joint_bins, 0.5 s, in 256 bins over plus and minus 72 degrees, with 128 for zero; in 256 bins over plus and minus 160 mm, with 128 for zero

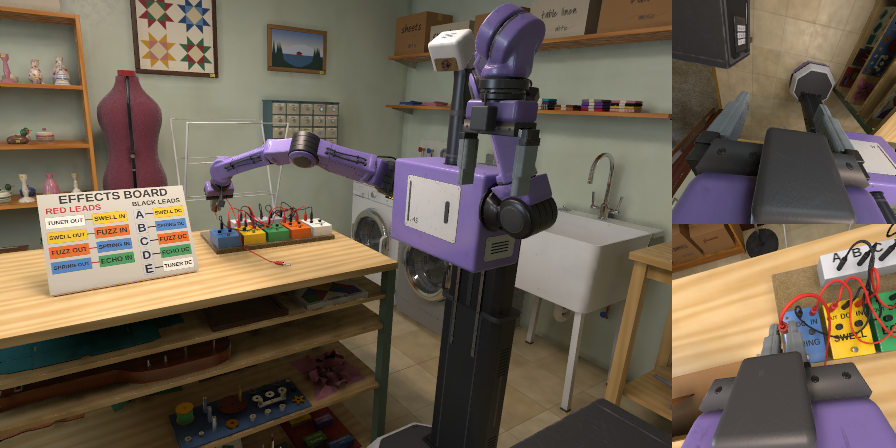R joints 112 16 -58 60 31 -46 61, 487 -763 1028, -4 -65 -76, -100 5 1, 13. L joints 170 -20 -47 93 59 -115 -6, 383 394 1304, 0 0 -100, 0 -100 0, 94. Torso joints 774. Base. Camera 947 855 1413, -50 -82 -26, -86 51 3

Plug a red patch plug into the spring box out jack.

123 134 129 120 128 128 128 1 128 128 128 128 128 128 128 255 128 128 128 128
